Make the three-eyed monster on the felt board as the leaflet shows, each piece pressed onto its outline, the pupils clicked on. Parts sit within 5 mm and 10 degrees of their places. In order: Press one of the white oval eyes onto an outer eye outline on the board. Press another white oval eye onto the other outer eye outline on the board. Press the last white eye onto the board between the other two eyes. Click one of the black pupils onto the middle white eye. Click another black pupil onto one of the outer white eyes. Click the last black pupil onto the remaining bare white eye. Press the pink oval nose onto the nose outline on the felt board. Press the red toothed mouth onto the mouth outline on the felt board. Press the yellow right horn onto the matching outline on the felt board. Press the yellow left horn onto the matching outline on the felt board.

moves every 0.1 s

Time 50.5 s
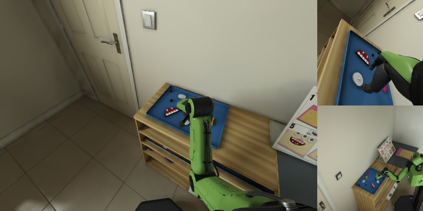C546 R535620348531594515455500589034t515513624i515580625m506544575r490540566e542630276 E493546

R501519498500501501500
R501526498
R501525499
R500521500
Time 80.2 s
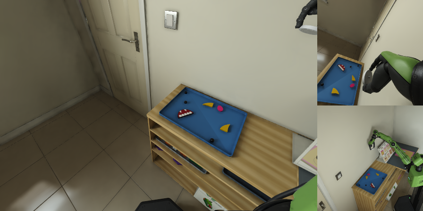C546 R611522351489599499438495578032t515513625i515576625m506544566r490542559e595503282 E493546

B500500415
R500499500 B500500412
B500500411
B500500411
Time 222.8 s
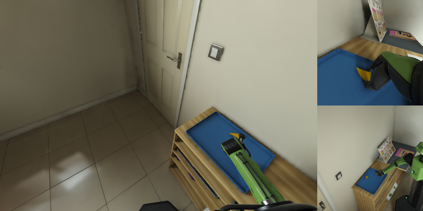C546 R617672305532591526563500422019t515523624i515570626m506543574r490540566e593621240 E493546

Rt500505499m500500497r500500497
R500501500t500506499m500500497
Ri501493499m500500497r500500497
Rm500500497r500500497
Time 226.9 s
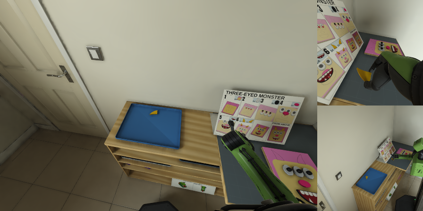C546 R605655324509591540596503471018t515523624i515569626m506543568r490541560e597616244 E493546

B500500425
B500500431
B500500437
B500500443
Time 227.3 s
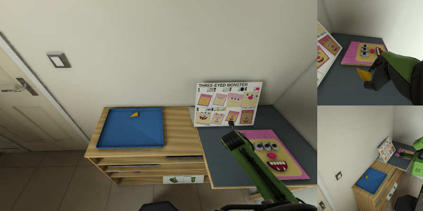C546 R605655324509591540596503471018t515523624i515569626m506543568r490541560e598616244 E493546

B500500451
B500500459
B500500468
R500499501 B500500477
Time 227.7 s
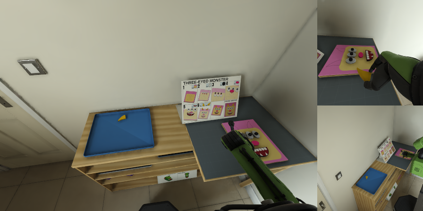C546 R605655324509591540596503471018t515523624i515569626m506543568r490541560e598616243 E493546

B500500486
R499499501 B501500492
B507500485
R500500500 B515500469
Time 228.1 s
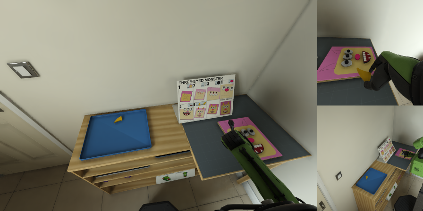C546 R605655324509591540596504471018t515523624i515569626m506543568r490541560e598617243 E493546

B524499451
B528499441
B528499441
B523499451
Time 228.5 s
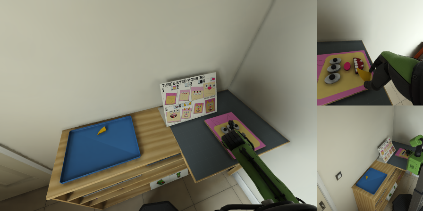C546 R605655324509591540596503471018t515523624i515569626m506543568r490541560e598616241 E493546

B515499468
hold
R499499499
hold
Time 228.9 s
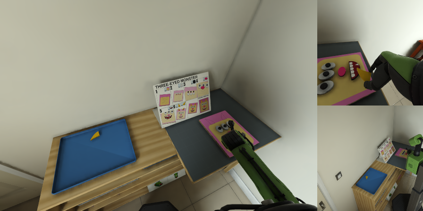C546 R605655324509591540596504471018t515523624i515569626m506543568r490541560e598616242 E493546

hold
hold
hold
hold
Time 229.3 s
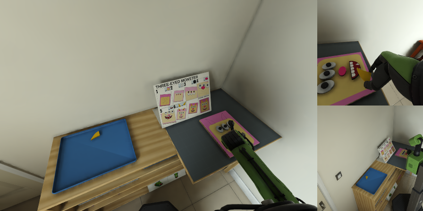C546 R605655324509591540596504471018t515523624i515569626m506543568r490541560e598616242 E493546

R503497509500497499500
R507495520500494499500
R511492534500491498500
R515492544500488497500
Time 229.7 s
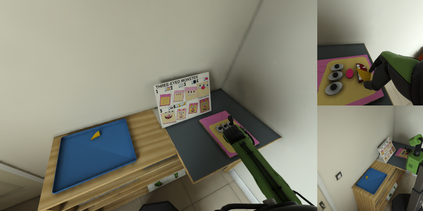C546 R608653334507591541598501480018t515523624i515569626m506543568r490541560e598616246 E493546

R517493550501485497500
R518495552501484497500
R519498553501484497500
R519501553501483497500t499506499i501494499
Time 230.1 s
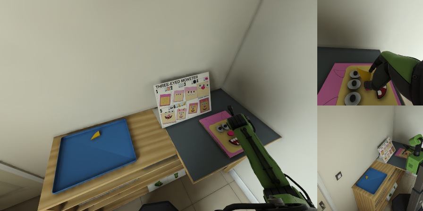C546 R616652356501591542600498502018t515523624i515569626m506543568r490541560e595616259 E493546

R518507550501483497500
R516511545501485497500t499507499i501493499m500501500r500500499
R512512533501488498500t501507499m500501499
R507510521501492498500
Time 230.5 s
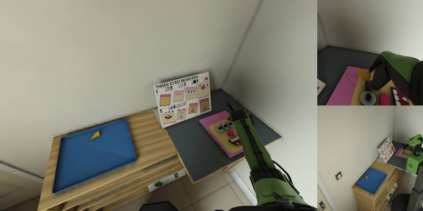C546 R621656372496591542597494521018t514523624i515569626m506544567r490541560e590615271 E493546

R504505509501496499500
R502501503
Rt501505499i501495499
Rm500500501
R500501500
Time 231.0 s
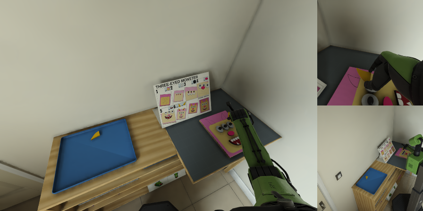C546 R622657374496590543597493524019t514523624i515569626m506544567r490541560e589615273 E493546

R500503505500500501500r500500501
R499507512500499502500
R497513520501499504500
R495519523501498505500
